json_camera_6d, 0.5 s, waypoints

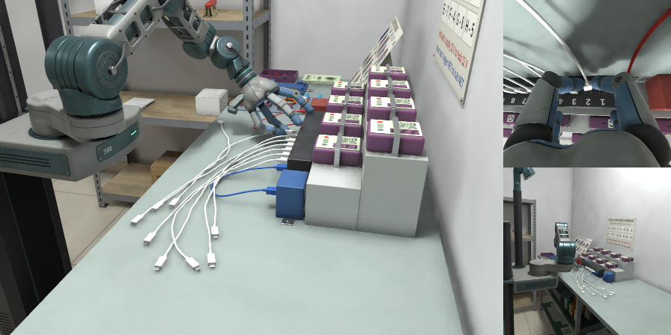R 96 -111 1202, 64 76 6, 74 -64 23, 84, tips 0 -20 155, 22 0 158, 0 83 157, -87 0 157. Base. Camera 1276, -1 -90 -44
{"arm": {"position": [0.096, -0.111, 1.202], "rotation": [-0.213, 0.101, 0.972, 0.735, -0.639, 0.227], "gripper": 0.084, "thumb": [0.000, -0.020, 0.155], "index": [0.022, 0.000, 0.158], "middle": [0.000, 0.083, 0.157], "ring": [-0.087, 0.000, 0.157]}, "base": [0.000, 0.000, 0.000]}

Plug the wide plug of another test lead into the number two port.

{"arm": {"position": [0.110, -0.110, 1.197], "rotation": [-0.164, 0.052, 0.985, 0.747, -0.646, 0.158], "gripper": 0.069, "thumb": [0.000, -0.011, 0.151], "index": [0.010, 0.000, 0.153], "middle": [0.000, 0.084, 0.157], "ring": [-0.086, 0.000, 0.158]}, "base": [0.000, 0.000, 0.000]}
